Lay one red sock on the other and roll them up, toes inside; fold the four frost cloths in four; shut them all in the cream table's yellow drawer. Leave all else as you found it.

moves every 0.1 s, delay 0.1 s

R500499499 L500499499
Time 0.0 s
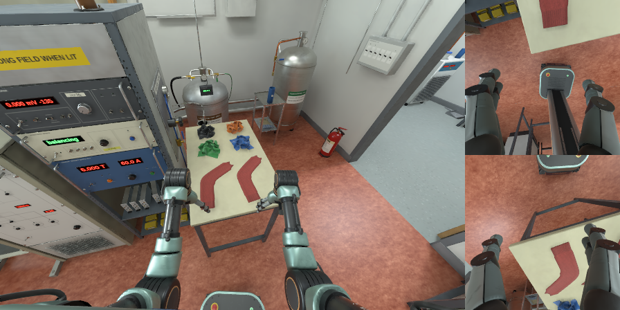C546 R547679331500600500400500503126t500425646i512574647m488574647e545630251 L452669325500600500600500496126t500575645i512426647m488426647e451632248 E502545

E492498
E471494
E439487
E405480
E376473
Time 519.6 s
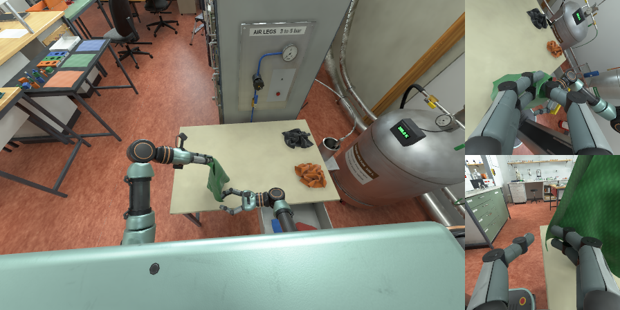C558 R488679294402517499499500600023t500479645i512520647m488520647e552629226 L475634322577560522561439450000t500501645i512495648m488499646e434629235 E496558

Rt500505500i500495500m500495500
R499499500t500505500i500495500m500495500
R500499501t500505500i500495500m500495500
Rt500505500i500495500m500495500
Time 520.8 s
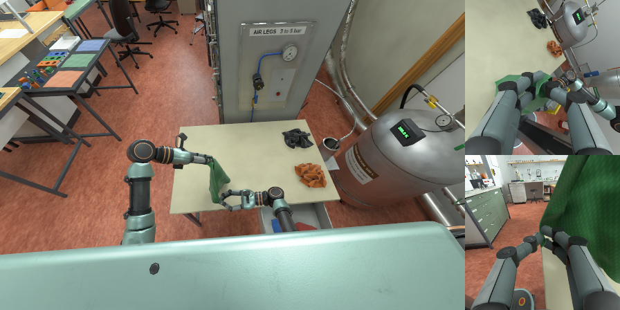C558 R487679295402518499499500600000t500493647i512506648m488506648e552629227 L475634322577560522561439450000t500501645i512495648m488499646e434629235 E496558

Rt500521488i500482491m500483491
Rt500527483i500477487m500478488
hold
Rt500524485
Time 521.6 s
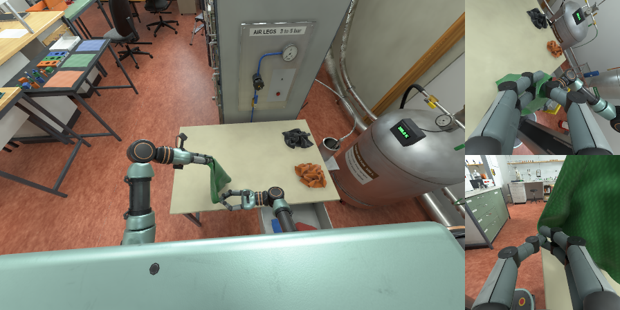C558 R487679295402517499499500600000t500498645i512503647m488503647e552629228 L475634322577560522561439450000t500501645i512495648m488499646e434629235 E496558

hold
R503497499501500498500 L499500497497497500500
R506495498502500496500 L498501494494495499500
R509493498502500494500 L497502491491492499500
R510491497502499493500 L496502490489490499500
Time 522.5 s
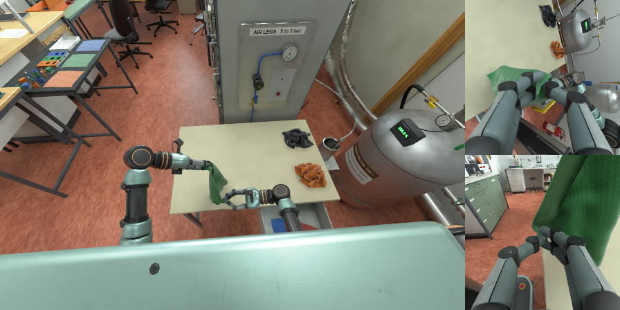C558 R493676295405530499498497600000t500498645i512503647m488503647e554628222 L473636317574563524567431474000t500501645i512495648m488499646e433629230 E496558

R511491497503500493500 L497504489488490499500
R510490497503500493500 L496504489488490500500
R510491497502499493500 L497504489489489500500
R510490498502499492500 L497504488488489499500
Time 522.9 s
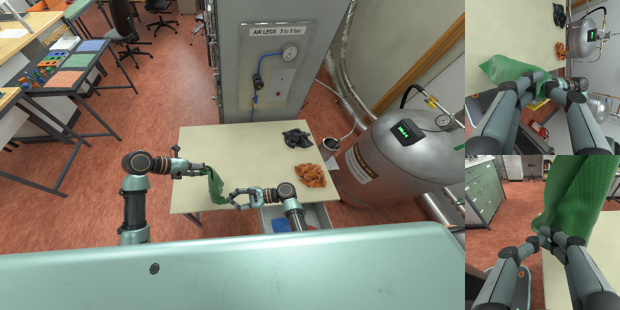C558 R497672294408540501498493600000t500498645i512503647m488503647e556628217 L472639313571566523568427496000t500501645i512495648m488499646e432629226 E496558

R510491497502500492500 L498505488488489499500
R510491497502500493500 L498505488488490499500
R510491497502500493500 L498505488489489499500
R510491497503500493500 L498504488489488499500
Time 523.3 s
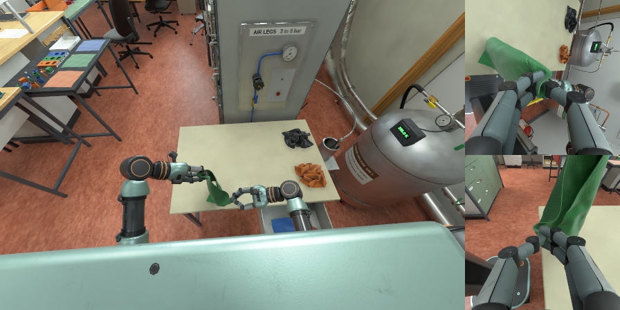C558 R501669293413549501496491600000t500498645i512503647m488503647e558627214 L471641309569569523567428518000t500501645i512495648m488500646e432629221 E496558

R509491496503500493500 L498504488490488499500
R509491496502500493500 L499505487490488500500
R508491497502501494500 L499505487490488500500
R509491497502501494500 L499505487490488500500
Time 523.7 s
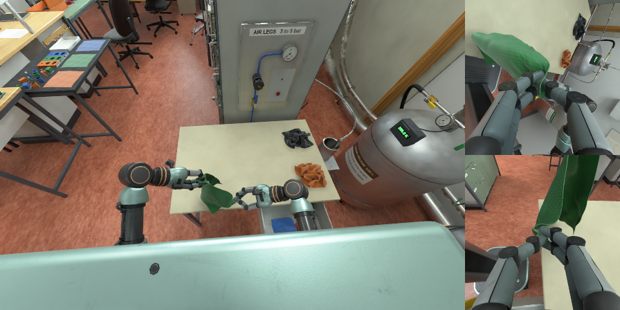C558 R505666293419558503495488599000t500498644i512503647m488503647e559626212 L470643304565572524561431540000t500501645i512495648m488499646e433629216 E496558

R509492497502500493500 L499505487490488499500
R509491497502500493500 L499506487490487499500
R508492497502501494500 L498506488490487499500
R508492496502501494500 L499506487490487500500
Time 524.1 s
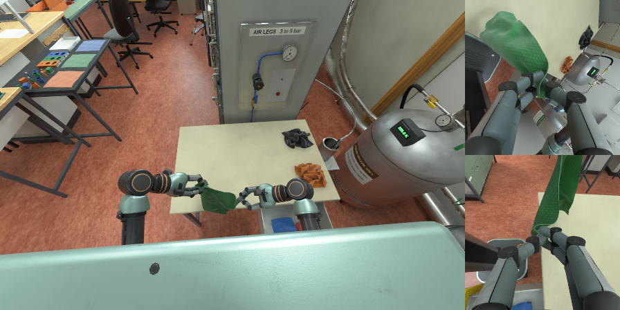C558 R509663292424565506495485599000t500499644i512503647m488503647e559625209 L469646300562575524552438559000t500501644i512495648m488499646e436628210 E496558

R508492496502501493500 L499506487490488500500
R508491497502501493500 L500506486490488500500
R508492497502500493500 L499506487490488499500
R508492497502500493500 L499506487490487499500
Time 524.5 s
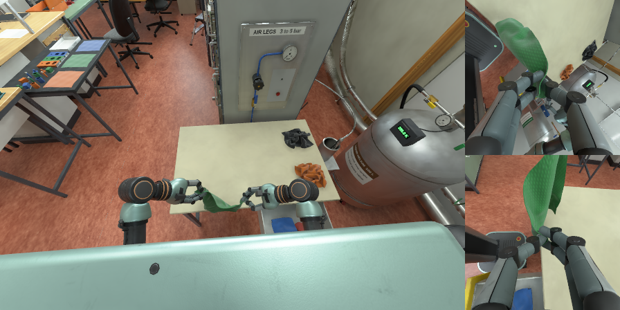C558 R512660291431572509495483598000t500499644i512503647m488504647e558624207 L468648295558578524540447575000t500501644i512495648m488499646e440626205 E496558

R507492497502500493500 L499506487490487500500
R507492496502501494500 L500506487490488500500
R507492496502501494500 L500507486490488500500
R508492497502501493500 L500506487490488500500
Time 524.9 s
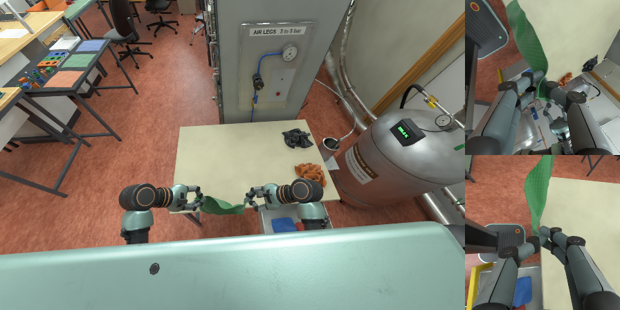C558 R516657290438578511494481598000t500499644i512503647m488504647e555623205 L468651289554581523525458587000t500501644i512495648m488499646e444625200 E496558

R506494497501500494500 L500505489492490499500
R504496498501500496500 L500503493495493499500
L500502496497497500500
hold
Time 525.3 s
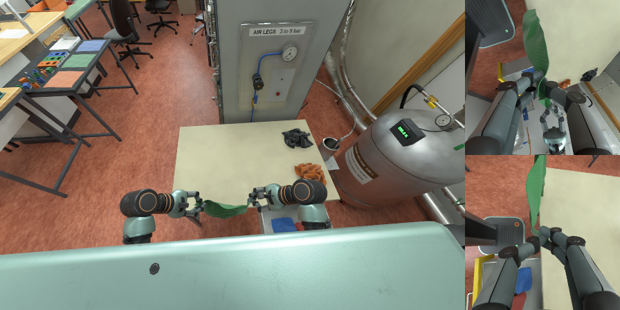C558 R518655289444582513493479598000t500499644i512503647m488504647e551623203 L468654285552583521512468594000t500501644i512495648m488499646e448623196 E496558

hold
hold
R500499499
R500499499
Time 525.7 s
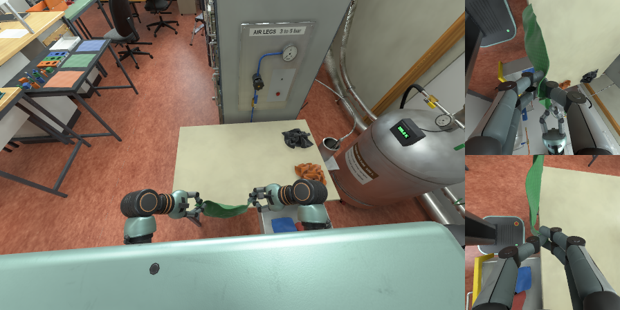C558 R518654289445582514493479597000t500499644i512503647m488504647e551622203 L468654285552583521511470595000t500501644i512495648m488499646e449623196 E496558

hold
hold
hold
hold
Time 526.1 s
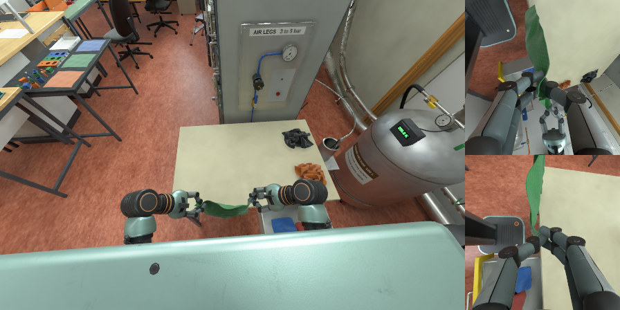C558 R519654289445582514493479597000t500499644i512503647m488504647e551622203 L468654285552583521511470595000t500501644i512495648m488499646e449623196 E496558

hold
hold
hold
hold
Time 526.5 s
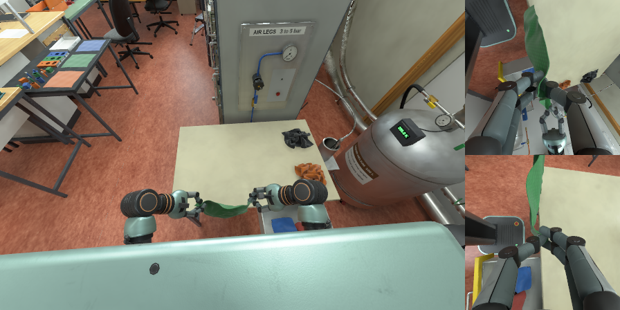C558 R519654289445582514493479597000t500499644i512503647m488504647e551622203 L468654285552583521511470595000t500501644i512495648m488499646e449623196 E496558

hold
hold
hold
hold
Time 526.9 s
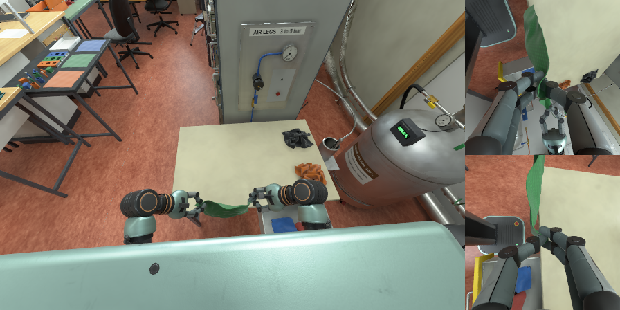C558 R519654289445582514493479597000t500499644i512503647m488504647e551622203 L468654285552583521511470595000t500501644i512495648m488499646e449623196 E496558

hold
hold
hold
hold
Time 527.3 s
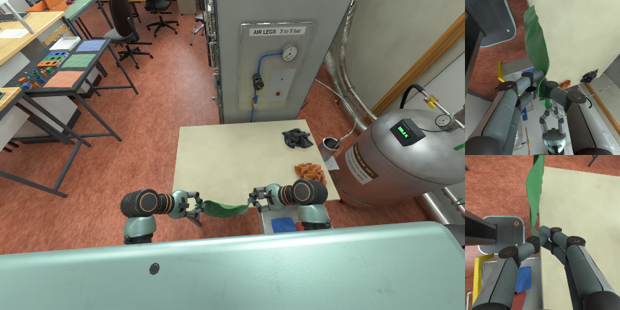C558 R519654289445582514493479597000t500499644i512503647m488504647e551622203 L468654285552583521511470595000t500501644i512495648m488499646e449623196 E496558

hold
R501501493 L500501493
R502504486 L499503485
R503507481 L498506480500499501500
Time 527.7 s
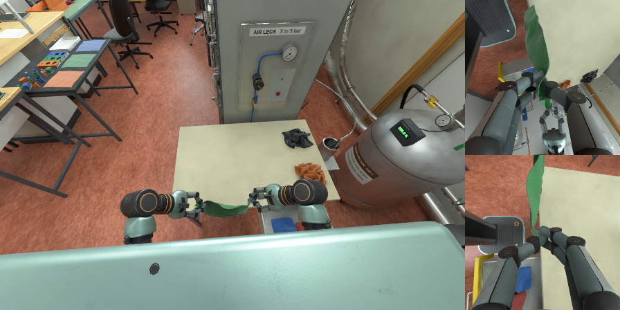C558 R519655288445582514493479598000t500499644i512503647m488504647e551622202 L468654284552583520512470595000t500501644i512495648m488499646e449622195 E496558

R503510480 L498510480
R503513486500501499500 L499513487500499502500
R502515495499501498500 L499515495499500502500
R501518501498500498500 L499518501498500502500
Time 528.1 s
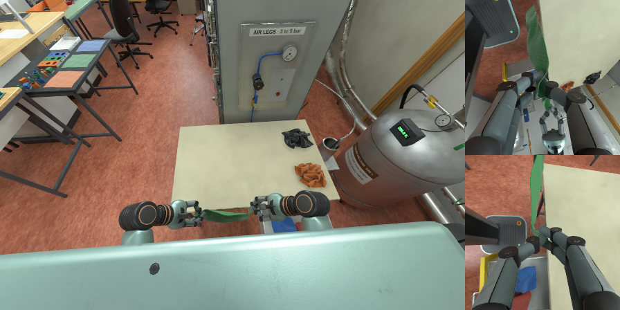C558 R520659281445582514493479597000t500499644i512503647m488504647e553618195 L467658277550584521511470595000t500501644i512495648m488499646e448618187 E496558

R500520504498500498500 L499521503498499502500
R501523504499500497500 L499523504498499502500
R500524503499501497500 L499524503499499502500
R500521503 L499521503499500502500
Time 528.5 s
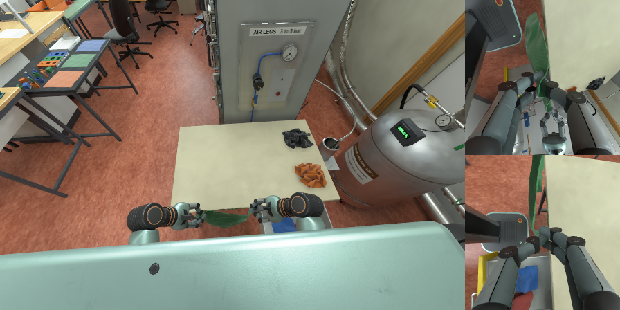C558 R520667282448584512493481598000t500499644i512503647m488504647e552618195 L467666277548586519511472595000t500501644i512495648m488499646e450618187 E496558

R500515503 L499515502
R500508502 L500507502
L500502501
hold
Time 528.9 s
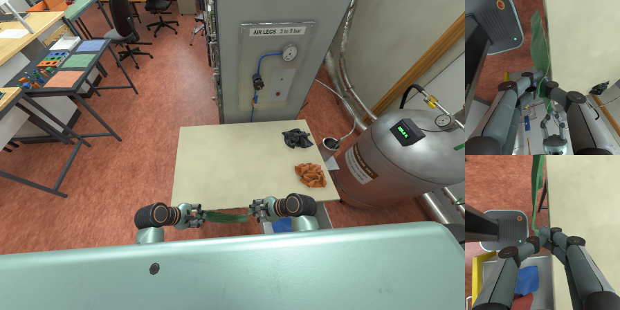C558 R520674283449585512493482598000t500499644i512503647m488504647e551619197 L467673279546587518512473596000t500501644i512495648m488499646e450619189 E496558

hold
hold
hold
hold
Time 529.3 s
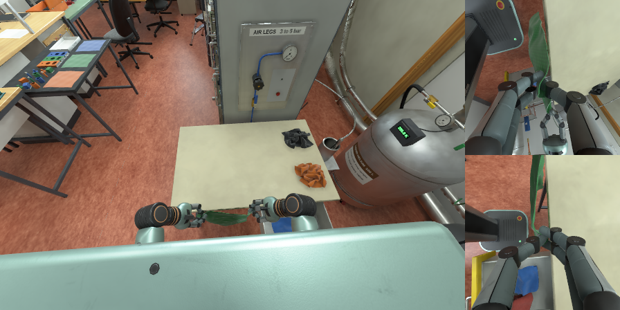C558 R520674283449585512493482598000t500499644i512503647m488504647e551619197 L467673279546587518512473596000t500501644i512495648m488499646e450619189 E496558

hold
hold
hold
hold
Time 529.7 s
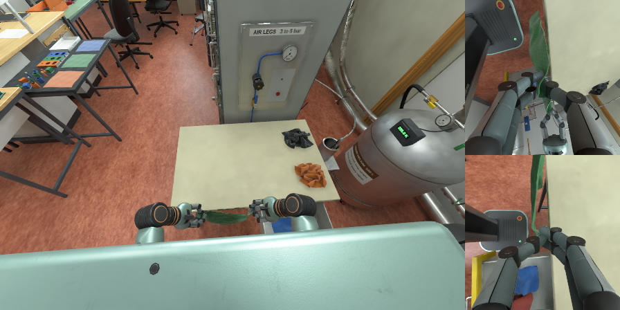C558 R520674283449585512493482598000t500499644i512503647m488504647e551619197 L467673279546587518512473596000t500501644i512495648m488499646e450619189 E496558

L500500500
hold
hold
hold
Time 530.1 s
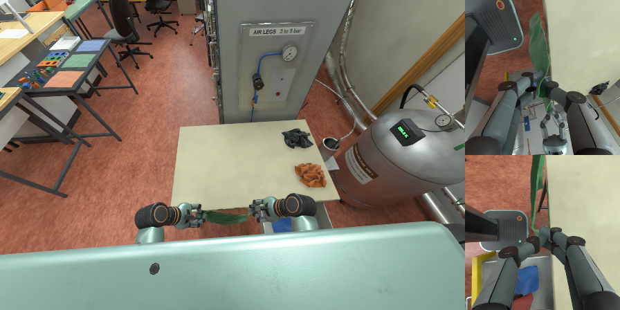C558 R520674283449585512493482598000t500499644i512503647m488504647e551619197 L467673279546587518512473596000t500501644i512495648m488499646e450619189 E496558

hold
R500503507499500499500 L500502506499500501500
R499506514498500498500 L499506513498499501500
R498509522497500498500 L499509521497499501500
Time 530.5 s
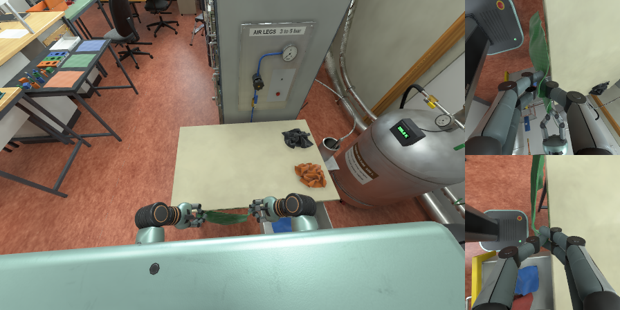C558 R520674284449585512493482598000t500499644i512503647m488504647e551620198 L467674280546587518512474596000t500501644i512495648m488499646e450620191 E496558

R497511527496500498500 L498511525496499502500
R497511529496500498500 L498511527496500502500
R497509529496501498500 L499510527496500502500
R498507528496501498500 L499508527496500502500
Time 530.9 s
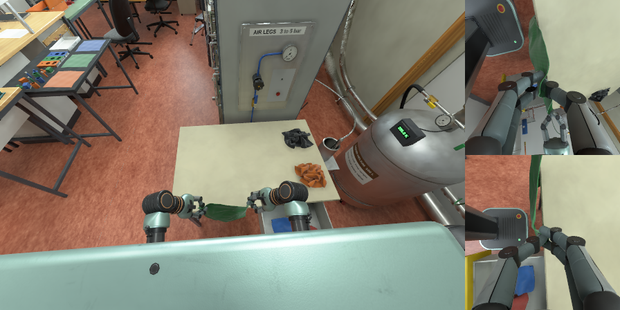C558 R519678294452587507492487599000t500499644i512503647m488504648e550625210 L466678289544589514512479597000t500501644i512495648m488499646e450625201 E496558

R498506528497500498500 L499506526496499502500
R498505529498500498500 L498505527497499501500
R497504529498500499500 L498504527498500501500
R497503529497500499500 L498503527498500501500
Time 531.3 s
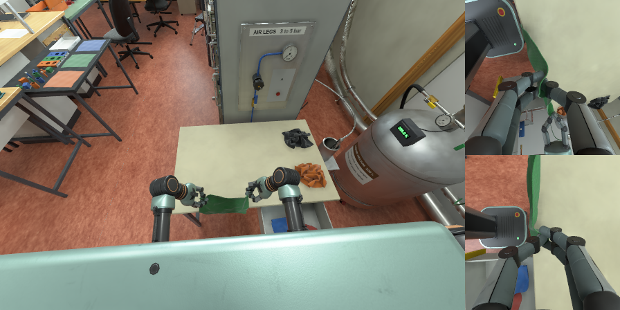C558 R518682305454589504493492599000t500499644i512503647m488504648e549628224 L465681300542590509512484598000t500501644i512495648m488499646e449628215 E496558

R498503529 L498503527498500501500
R498503529498501499500 L498503527498499501500
R498502529498501499500 L498502528498500501500
R498502529498500499500 L498502527498500501500
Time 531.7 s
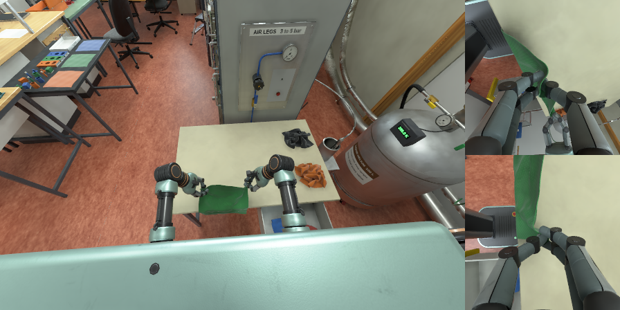C558 R517683317455589500493496600000t500499644i512503647m488504648e549629238 L465683311541591507512487598000t500501644i512495648m488499646e447629228 E496558

R498502530498500499500 L498502528498500501500
R497502530498500499500 L498502528498499501500
R497501530499500499500 L498502529498499501500
R498501529 L497502528
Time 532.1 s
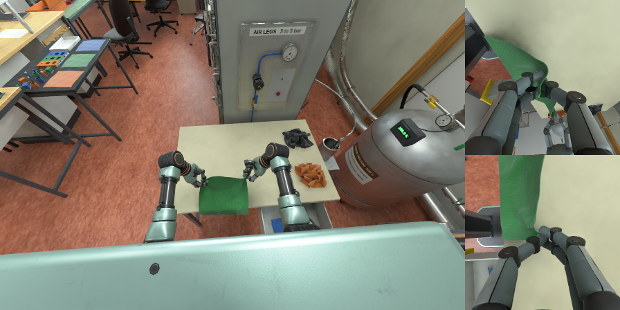C558 R516685330456590497493500600000t500499644i512503647m488504648e549628252 L464684323540592504512491599000t500501644i512495648m488499646e445628241 E496558

R498501528 L498502528
R498502529 L498501528500500501500
R498502528 L498501528
R498501529 L498501528
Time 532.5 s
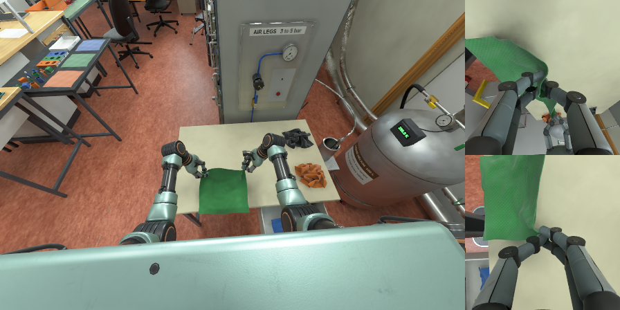C558 R515686342457590497492500600000t500499644i512503647m488504648e549624265 L463686334539592502512492599000t500501644i512495648m488499646e444625253 E496558

R498501529500500499500 L498502529
R498501529 L497502528
R498501528 L497501528
R498500522 L498500522501500501500
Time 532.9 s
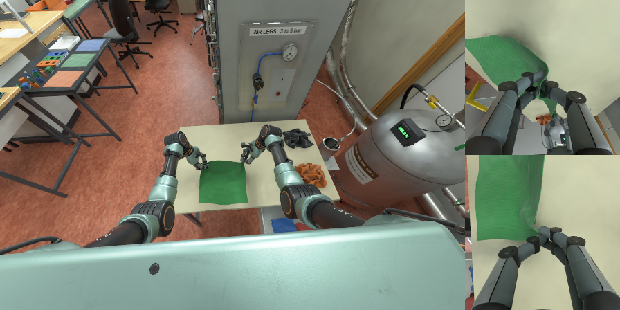C558 R514687354457590496492500600000t500499644i512503647m488504648e548616279 L462687346539592502512493599000t500501644i512495648m488499646e442619266 E496558

R499499515 L499499515
R499499506 L500499506
hold
hold
